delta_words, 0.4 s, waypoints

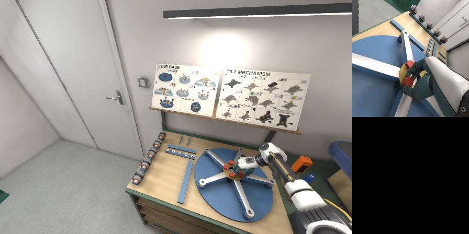R 384 703 399, 0 100 0, -97 0 25, 20, tips 16 29 124, 23 65 125, 6 63 124, -10 40 64, -21 40 57. Base. Head -13 35. Camera 816, 0 58 81, 100 0 0

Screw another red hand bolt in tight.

R near 2 cw 38 close 16t502527490i499488496m500490496r500500495l501501497 B500500500
